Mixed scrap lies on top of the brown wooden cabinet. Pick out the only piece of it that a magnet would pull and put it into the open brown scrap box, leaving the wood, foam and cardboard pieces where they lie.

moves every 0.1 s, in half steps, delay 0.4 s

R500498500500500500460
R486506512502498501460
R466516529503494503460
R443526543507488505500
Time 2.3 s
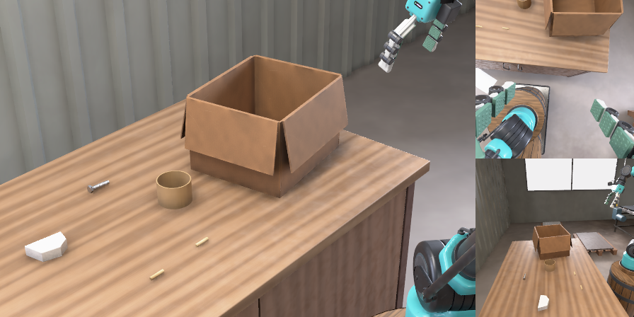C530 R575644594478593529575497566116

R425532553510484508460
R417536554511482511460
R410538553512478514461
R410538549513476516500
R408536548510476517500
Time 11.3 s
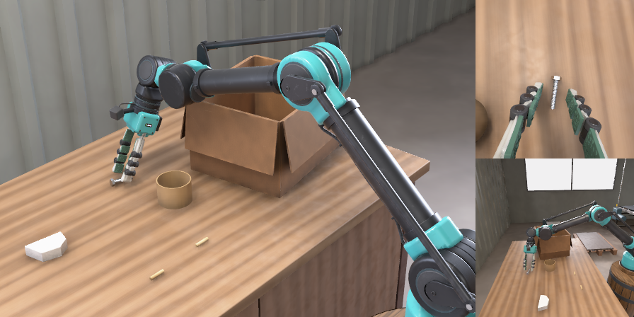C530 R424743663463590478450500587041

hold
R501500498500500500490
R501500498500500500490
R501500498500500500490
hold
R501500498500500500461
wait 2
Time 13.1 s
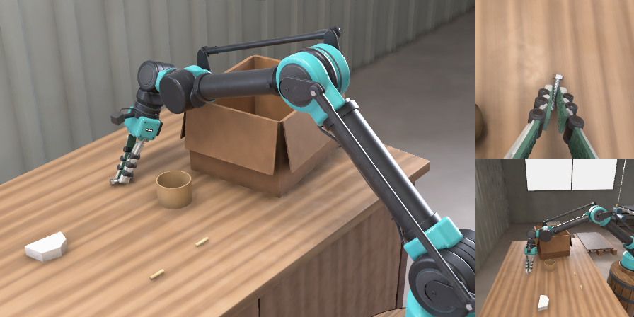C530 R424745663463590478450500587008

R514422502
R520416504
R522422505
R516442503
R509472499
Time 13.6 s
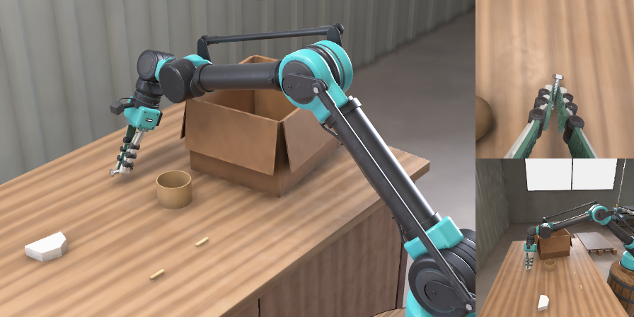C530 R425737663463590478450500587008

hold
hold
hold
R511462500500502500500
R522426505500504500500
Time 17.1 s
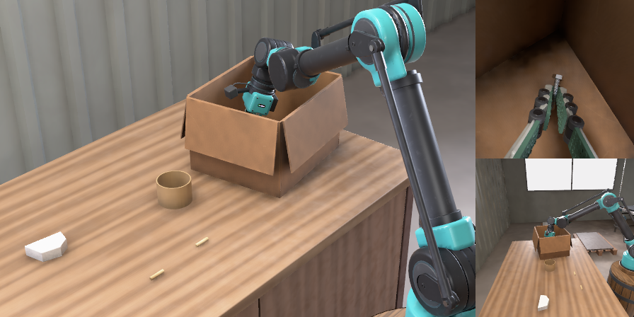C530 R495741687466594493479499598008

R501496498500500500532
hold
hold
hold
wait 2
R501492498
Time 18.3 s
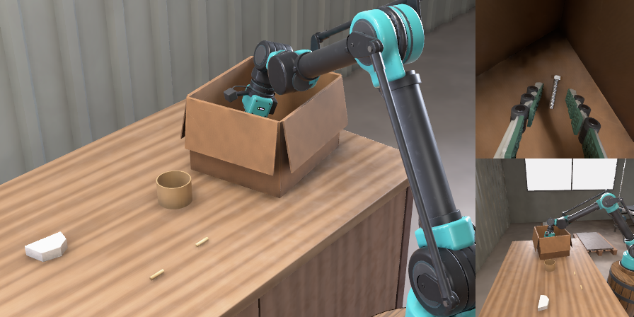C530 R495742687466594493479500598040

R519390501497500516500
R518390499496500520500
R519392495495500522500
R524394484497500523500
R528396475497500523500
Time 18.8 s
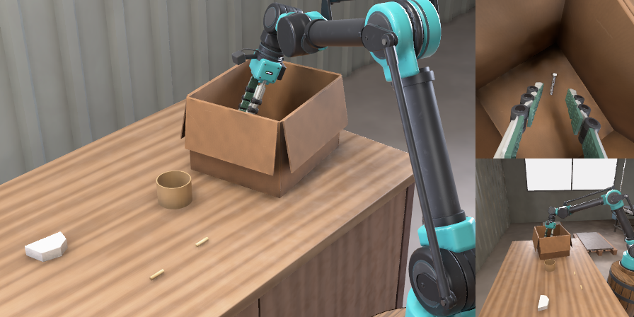C530 R499716688462592492479500598040

R532400461496500520500
R536408450496500516500
R536424446498500510500
R530442450
R518466468
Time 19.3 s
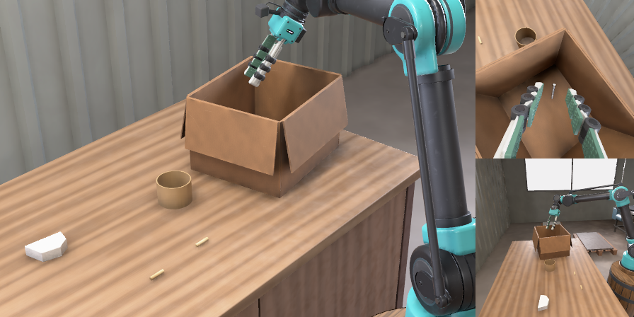C530 R506688684445582488479500598040

hold
hold
hold
hold
hold
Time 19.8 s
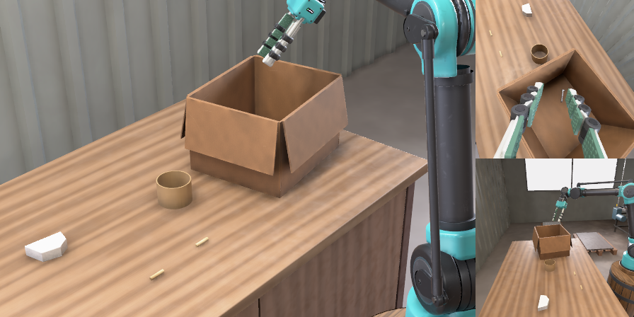C530 R513673674440579488479500598040

hold
hold
hold
hold
hold
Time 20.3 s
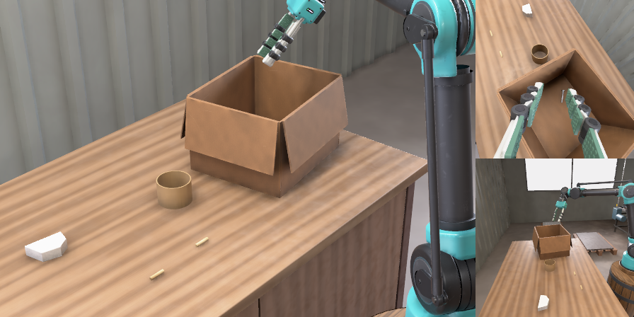C530 R513673674440579487479500598040

hold
hold
hold
hold
hold
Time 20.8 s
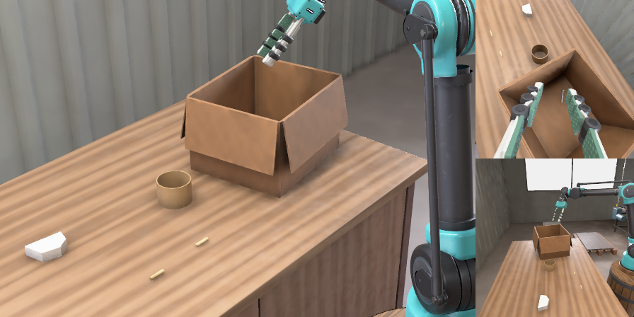C530 R513673674440579487479500598040

done
